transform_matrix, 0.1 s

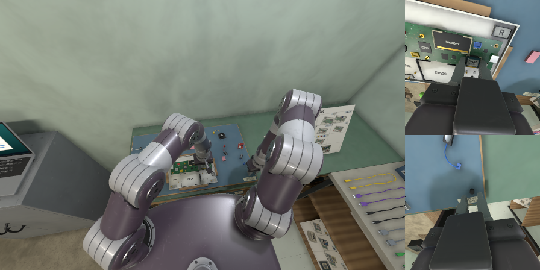R 288 -332 53, 0 0 -100, 0 -100 0, 24. L 370 -75 37, -2 0 -100, -1 -100 0, 34. Base. Camera 14 -14 853, 57 -9 -81, -16 -99 0
right matrix: 1.000 -0.001 -0.001 0.288 -0.001 -1.000 0.003 -0.332 -0.001 -0.003 -1.000 0.053; gripper: 0.024
left matrix: 1.000 -0.008 -0.020 0.370 -0.008 -1.000 -0.004 -0.075 -0.020 0.004 -1.000 0.037; gripper: 0.034
base: 0.000 0.000 0.000

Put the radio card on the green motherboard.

right matrix: 1.000 -0.001 -0.002 0.288 -0.001 -1.000 0.003 -0.332 -0.002 -0.003 -1.000 0.053
left matrix: 1.000 -0.008 -0.020 0.371 -0.008 -1.000 -0.002 -0.075 -0.020 0.002 -1.000 0.038
